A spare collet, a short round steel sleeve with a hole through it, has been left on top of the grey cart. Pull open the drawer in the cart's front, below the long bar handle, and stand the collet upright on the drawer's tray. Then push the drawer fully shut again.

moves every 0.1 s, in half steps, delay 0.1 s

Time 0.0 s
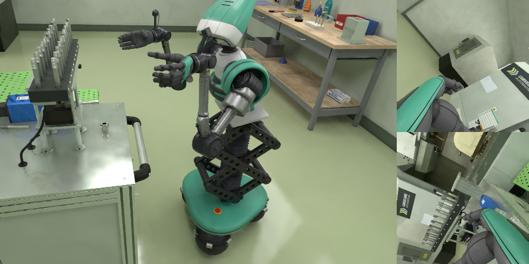C532 R439595592496484401402519501096t515488623i521606624m504606625r487607622l472604602e488674671 L479577469405485471472494596096t515512623i521394624m504394625r487393622l472396602e526668500

hold
E500506
E500518
E500527
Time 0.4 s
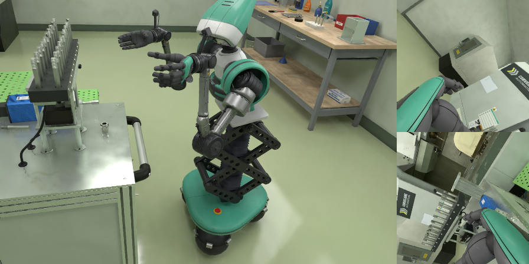C532 R439595592496484401402519501096t515488623i521606624m504606625r487607622l472604602e488674671 L479577469405485471472494596096t515512623i521394624m504394625r487393622l472396602e526668500

E500523
hold
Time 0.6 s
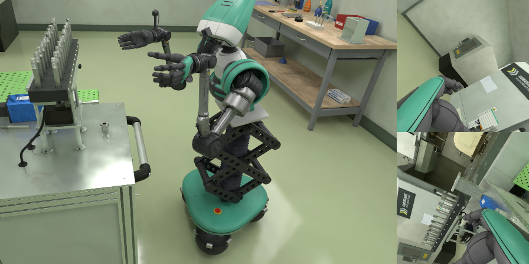C532 R439595592496484401402519501096t515488623i521606624m504606625r487607622l472604602e488674671 L479577469405485471472494596096t515512623i521394624m504394625r487393622l472396602e526668500

hold
hold
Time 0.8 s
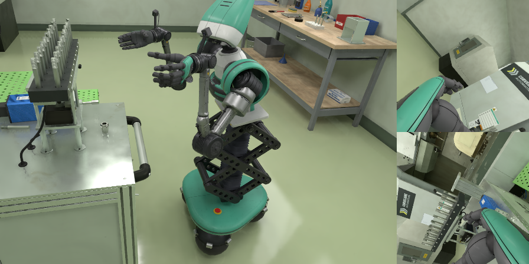C532 R439595592496484401402519501096t515488623i521606624m504606625r487607622l472604602e488674671 L479577469405485471472494596096t515512623i521394624m504394625r487393622l472396602e526668500

hold
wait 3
Le513498488
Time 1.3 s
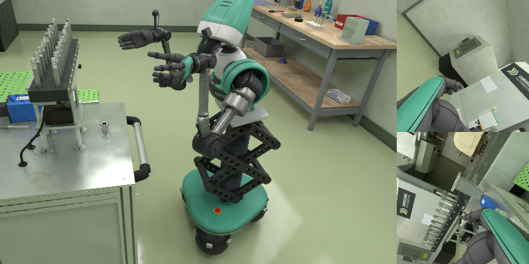C532 R439595592496484401402519501096t515488623i521606624m504606625r487607622l472604602e488674671 L479577469405485471472494596096t515512623i521394624m504394625r487393622l472396602e526668500

Le526494472
L501500498e533490468
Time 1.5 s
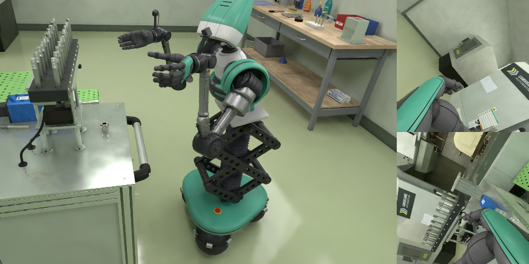C532 R439595592496484401402519501096t515488623i521606624m504606625r487607622l472604602e488674671 L479577469405485471472494596096t515512623i521394624m504394625r487393622l472396602e527667499

Rt500505501i500495501m500494500r500495500l500496502 L497508495500504503500t500495501i500505501m500506500r500506500l500504502e533504483
Rt500511501i500489501m500489500r500489500l500492504 L486524488502510507500t500489501i500511501m500511500r500511500l500508504e531528510
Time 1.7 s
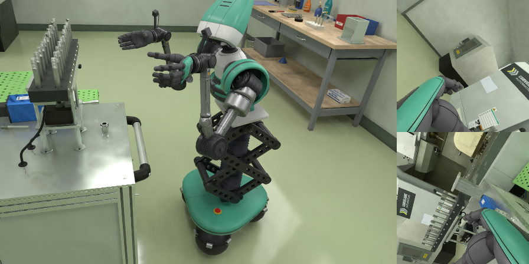C532 R439595592496484401402519501096t515488623i521606624m504606625r487607622l472604602e488674671 L479577469405485471472494596096t515512623i521394624m504394625r487393622l472396602e530666496

Rt500511501i500488501m500488500r500488500l500493504 L479546482505518512500t500492501i500507501m500511500r500511500l500507504e533556538
Rt500512500i500489500m500488500r500488500l500495502 L477568478506526518500t500494500i500505500m500505500r500505500l500505502e545576562
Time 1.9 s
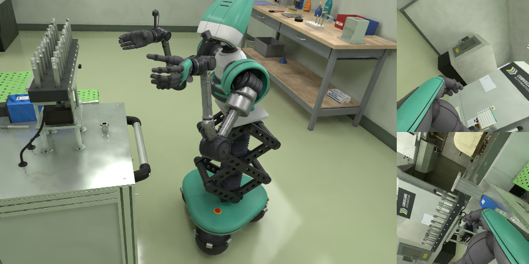C532 R439595592496484401402519501091t515494624i521599626m504600625r488601622l472600605e488674671 L477579468405483474475492597091t515506624i521401626m504400625r488399622l472400604e533669496

Rt500509501i500496500m500498500r500494500l501495502 L484584476507528522500t500497500i500501500m500501500r500503500e559582576
Rt500501500i500500499m500499500r500499500l500502499 L496590480512528523500t500488501i500506500m500502500l500501501e566574583
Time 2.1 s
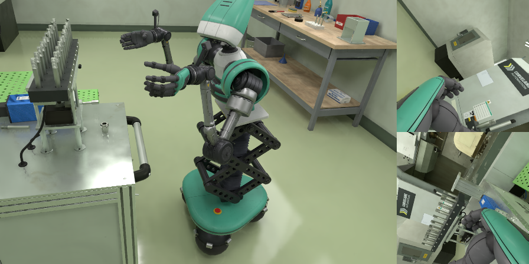C532 R439595592496484401402519501076t515501624i521592626m504592625r488593622l472596606e488674671 L474586466404478483485489598082t515502624i521404626m504405625r488405622l472404606e538677503

Rt500504500i500499500m500499500r500498500l500499501 L506592490515526523500t500498500i500500499m500501500e574560583
Rt501516499i500491500m500494499r500498500l500496502 L517594499516526521500t500502500i500501500m500501500e587548579
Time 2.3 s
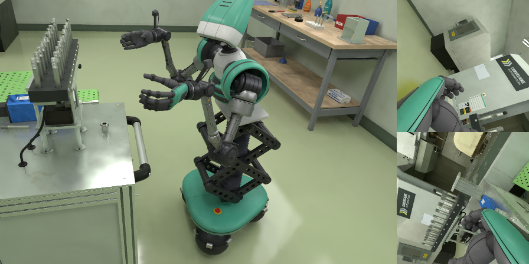C532 R439595592496484401402519501071t515505625i521590625m504592625r488591622l472595607e488674671 L473595464405470492496484599077t515498625i521406626m504405625r488406622l472405607e545685511

Rt500500499i500498500m500498500 L525594505519526521500i500499500e614532563
Rt500496500m500499500 L529594512520526520500e614520563
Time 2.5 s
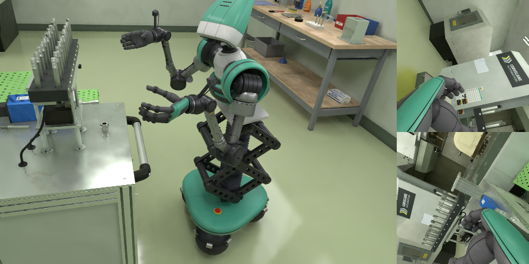C532 R439595592496484401402519501058t516513625i521585625m504588625r488589622l472592608e488674671 L476607464408462501510477597077t515498625i521407625m504406625r488406622l472405607e561691522

Ri500503500 L533592520523524517500e606510566
Rt500497500 L533590526524524515500
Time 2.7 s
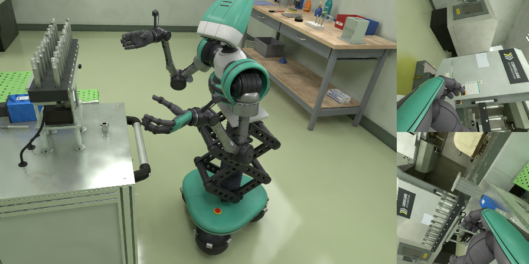C532 R439595592497484401402519500064t515508624i521587625m504589625r488589622l472591609e488674671 L478615466410457505518473594078t515500625i521407625m504406625r488406622l472405607e567692526

R500504494506500500500 L531588532527522512500
R497514479513502500500 L528586535529520509500
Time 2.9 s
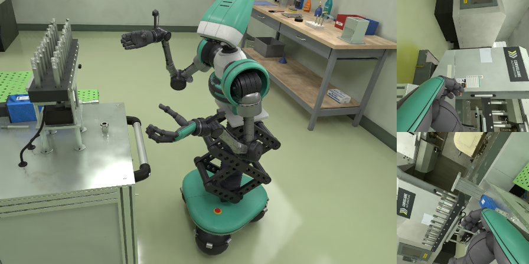C532 R439595592497484401402519501067t515506625i521588625m504589625r488589622l472591609e488674671 L482624469413451509528466590078t515500625i521407625m504406625r488406622l472405607e578692532

R491528464523504498500 L523584538530520507500
R487538450531504497500 L517586538532518506500
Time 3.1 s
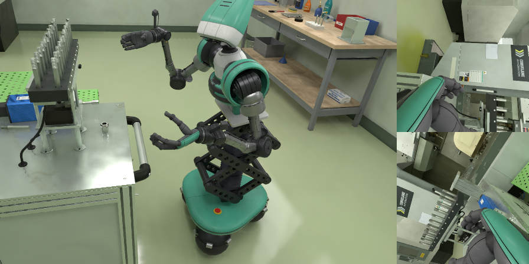C532 R439596590496489401402519502067t515506624i521588625m504589625r488589622l472591609e486673671 L485633472416447509536458583078t515500625i521407625m504406625r488406622l472405607e589690538

R487544441537504497500 L515588539534514503500
R486546439538504498500 L512588542536512501500
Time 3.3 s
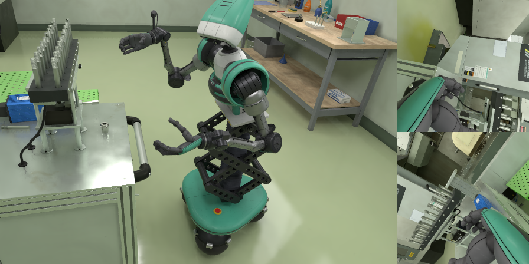C532 R438601585495500400402519505067t515506624i521588625m504589625r488589622l472591609e483670671 L487642476418444508542449575078t515500625i521407625m504406625r488406622l472405607e599685540

R486546439538506498500e462464468 L508588543536512501500e575440480
R486546439538506498500e462464458 L504590545535510499500e577426437
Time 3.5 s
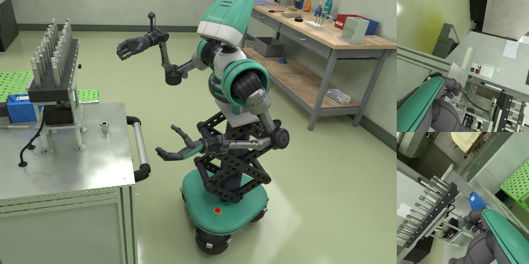C532 R435608576493517402402519511068t515506624i521588625m504589625r488589622l472591609e477664667 L489654482418442503546438563078t515500625i521407625m504406625r488406622l472405607e611677540

R488546437539504497500e464462456 L502594547537506497500e561424416
R486548436539504497500e465460452 L500594550535504496500e531452442
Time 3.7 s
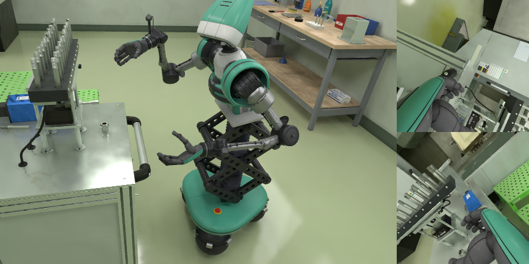C532 R434612572491527404403519514068t515506624i521588625m504589625r488589622l472591609e475662665 L489661485418442500548432555078t515500625i521407625m504406625r488406622l472405607e615673536

R485546437538504498500e470460446 L494594553534504494500e506490487
R486546439538506498500e473456445 L489592556532504493500e492516519
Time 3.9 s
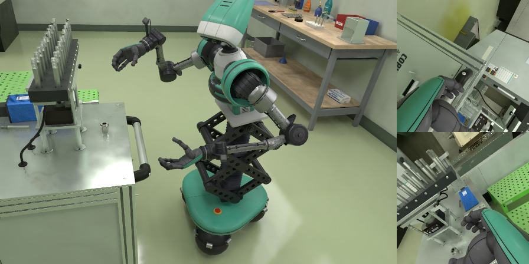C532 R433618565491541409403518518068t515506624i521588625m504589625r488589622l472591609e471658660 L489671490417444493547424545078t515500625i521407625m504406625r488406622l472405607e619667529

R488546437538506498500e471440454 L485590558531504492500e486520517
R488546437538504498500e470426459 L481588557529504491500e482522506
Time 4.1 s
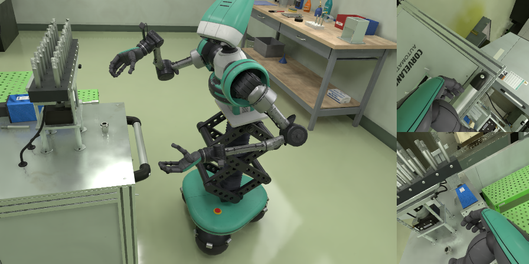C532 R431623558489553416404516522068t515506624i521588625m504589625r488589622l472591609e468654654 L488681495416447487546418535078t515500625i521407625m504406625r488406622l472405607e618668531

R486546436538504498500e474420454 L476588556526502488500e476524501
R486548436538504498500e483420443 L472588555522502487500e470528493
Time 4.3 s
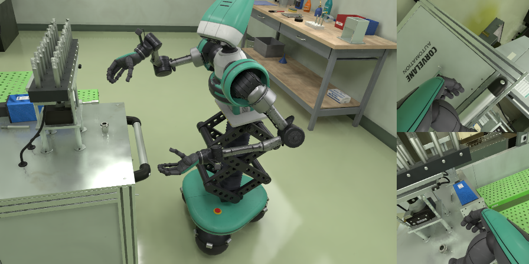C532 R429629552488565425404513526068t515506624i521588625m504589625r488589622l472591609e465646650 L486691501414452483544414525078t515500625i521407625m504406625r488406622l472405607e616671532

R485548435538506498500e490420434 L466586552520504486500e462528473
R485550435538506498500e501424422 L459584549516504485500e453532460
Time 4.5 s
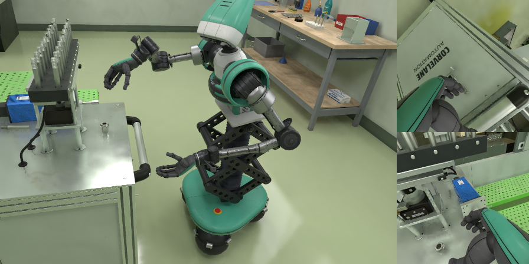C532 R428634545488575435405510529068t515506624i521588625m504589625r488589622l472591609e463637644 L482701507412457479540410517078t515500625i521407625m504406625r488406622l472405607e613674532

R486546436537504497500e512428418 L454580539513502482500
R488542440534504497500e523434414 L449572530510502482500
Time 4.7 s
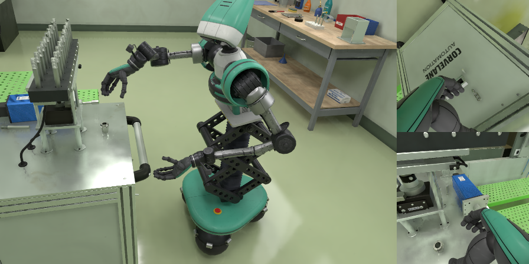C532 R426640539487584447406506532068t515506624i521588625m504589625r488589622l472591609e463629636 L478710512410463477536407511078t515500625i521407625m504406625r488406622l472405607e608678529

R490536450528504498500e529446420 L452558520506502484500
R494528464521502500500e527462437 L461542512503502487500
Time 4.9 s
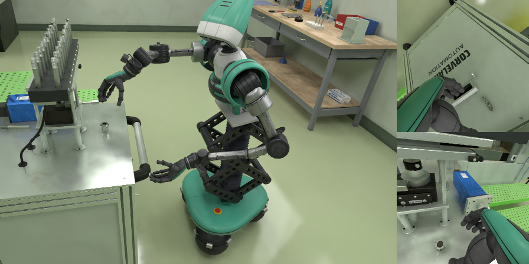C532 R424645533488590458406503535068t515506624i521588625m504589625r488589622l472591609e465622627 L472718516408469476530405508078t515500625i521407625m504406625r488406622l472405607e601681525

R497516476511500499500e520476462 L475524505501502490500
hold
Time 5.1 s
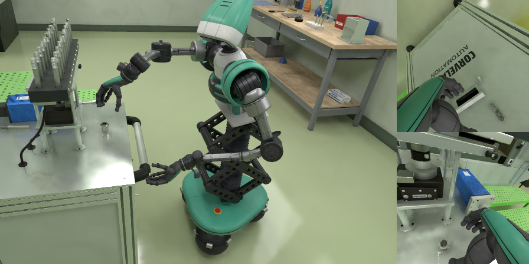C532 R423649529488593466407501536068t515506624i521588625m504589625r488589622l472591609e468618620 L468723517406474476525404506078t515500625i521407625m504406625r488406622l472405607e596684523

R501500498500500500500 L499500502501500498500
hold
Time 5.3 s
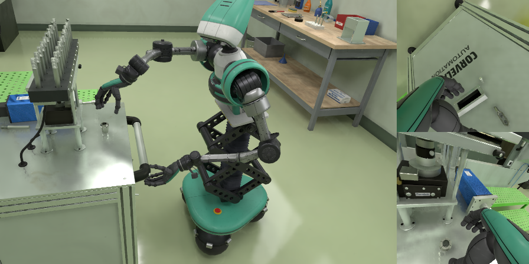C532 R423650527488594468407500536068t515506624i521588625m504589625r488589622l472591609e469616617 L466725517406476477524403506078t515500625i521407625m504406625r488406622l472405607e594684521

L500500500
R498508496t500505500i500495500m500495500r500495500l500495500 L491498498
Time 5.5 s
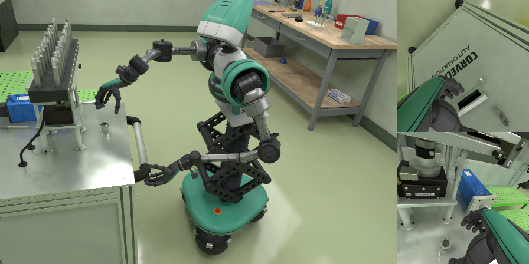C532 R423649528488594468407500536068t515506624i521588625m504589625r488589622l472591609e469616617 L466724518406476477523403506078t515500625i521407625m504406625r488406622l472405607e594684521

R495522493e502496494 L474492494500498500500
R493532489t500505500i500495500m500495500r500495500l500495500e505496491 L461488490500496500500
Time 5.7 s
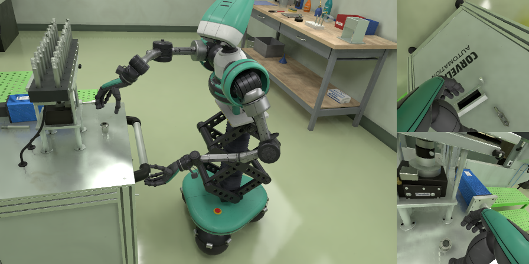C532 R423650527488594468407500536065t515507624i521587625m504587625r488587622l473589609e469617617 L466724517406476477523403506078t515500625i521407625m504406625r488406622l472405607e593684521

R492534488t500504500i500498500m500499500r500497500 L457486489500496500500
R492536488t500512499i500494500m500497500l500499500 L458486488500496500500
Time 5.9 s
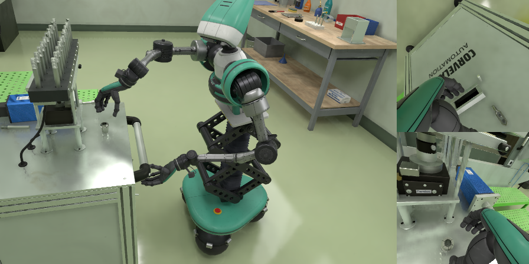C532 R422653526488594468407500536058t515510624i521583625m504584625r488584622l473585609e469616616 L461723516406476475523403506078t515500625i521407625m504406625r488406622l472405607e589685520

R493534489t500502500i500499500m500499500 L459486489
R495530490t500498500m500499500 L462488492
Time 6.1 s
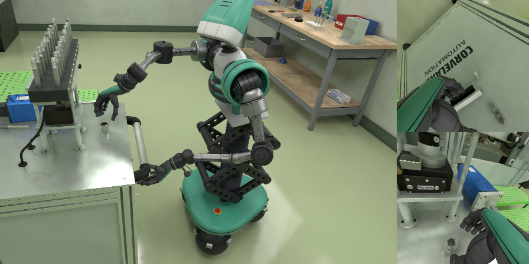C532 R421657525488594468407500536052t515514624i521581625m504583625r488582622l473584609e470618615 L457722515407476474523403507078t515500625i521407625m504406625r488406622l472405607e585687519

R496526492 L468488491
R499524492 L475488492
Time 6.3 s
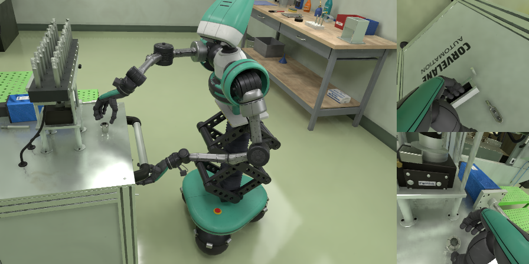C532 R420661524488594468407500536051t515515624i521581625m504582625r488582622l473584609e471619614 L453720514407476474524403507078t515500625i521407625m504406625r488406622l472405607e582687517

R498520493 L478486495
R500516494 L480486496
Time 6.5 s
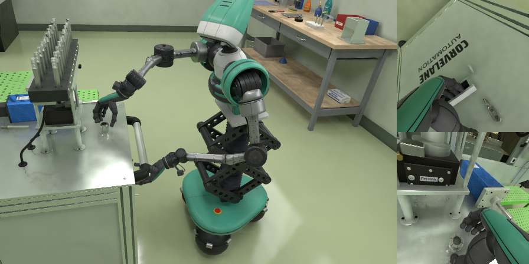C532 R420664523488594468407500536053t515513624i521581625m504582625r488582622l473584609e472621612 L450720513407476474523403507080t515500625i521405625m504405625r488406621l472405607e578687516

R500512497 L484486497m500503500
R500508497 L493488499i500504501
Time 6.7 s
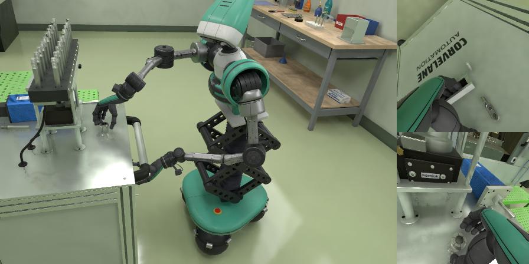C532 R420666522488594468407500536054t515513624i521581625m504582625r488582622l473584609e472621612 L448719513407476474523403506080t515500625i521404625m504405625r487404621l472405607e577688515

Lr500502500l501501500
L498492499i500506501m500504501r500503500
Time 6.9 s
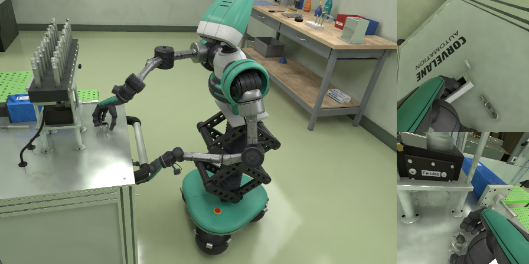C532 R420667522488594468407500536054t515513624i521581625m504582625r488582622l473584609e472622611 L447718513406476474523403506081t515500625i521403625m504404625r487404621l472404607e576687515

Lm500505501l501502501
Li500507501m500506501r500504501l501503501
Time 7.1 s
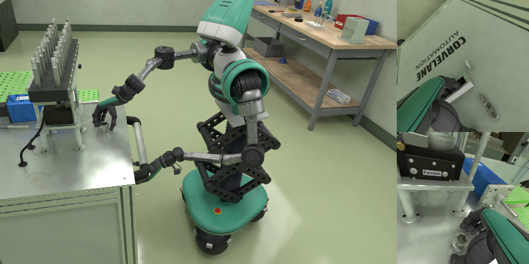C532 R420667522488594468407500536054t515513624i521581625m504582625r488582622l473584609e472622611 L447718513406476474523403506082t515500625i521403625m504404625r487404621l472404606e576687515

Li500508501m500507500
Lr500504501l500503501
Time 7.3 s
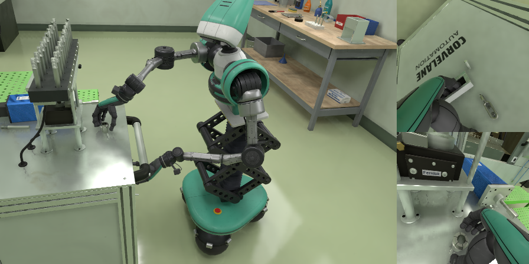C532 R420667522488594468407500536054t515513624i521581625m504582625r488582622l473584609e472622611 L447718513406476474523403506081t515500625i521403625m504404626r487404621l473405607e576687515

R503496503 Li500509501m500507500r500504501
Lm500507500r500505500
Li500509501m500508500
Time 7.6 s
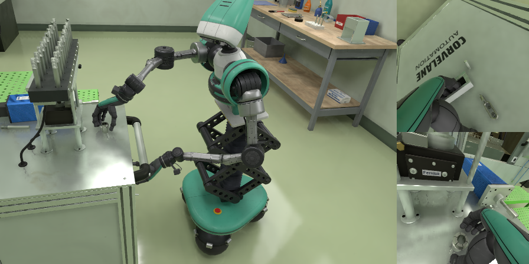C532 R420667522488594468407500536054t515513624i521581625m504582625r488582622l473584609e472622611 L447718513406477474523403506081t515500625i521404625m504404625r487405622l472405607e576687515

Li500510501
hold
Rt500503500i500497500m500497500r500497500l500497500 Li500510501m501508500
R505500504t500505500i500495500m500495500r500495500l500494500 L499488502i500511501m501509500r501505501
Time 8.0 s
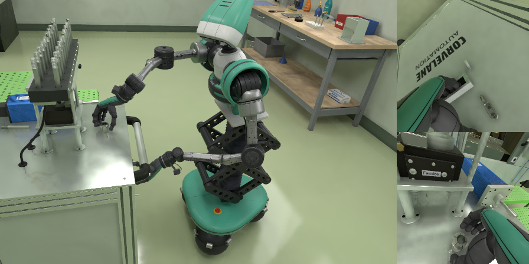C532 R420667522488594468407500536053t515513624i521581625m504581625r488581622l473583609e472622611 L447718513406477474523403506080t515500625i521405625m504405625r487406621l472405607e576687515

Ri500495500m500495500r500495500 L500486500l500503501
Rt500504500i500495500m500495500r500495500l500494500 L500484500i500512501l501504501
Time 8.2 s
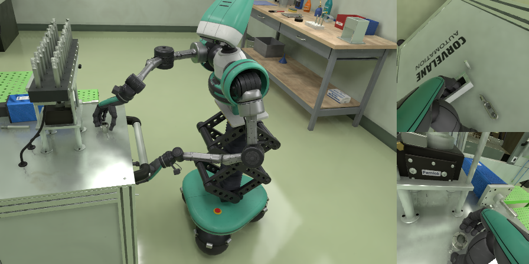C532 R420667522488594468407500536047t515516624i521578625m504578625r488578622l473579609e472622611 L447718513406477474522403506080t515500625i521405625m504405625r487405622l472405607e576687515

Rt500504500i500495500m500495500r500495500l500494500 L502484501500498503500m500510499
Ri500495500m500495500r500495500l500495500 L507484504l501505502
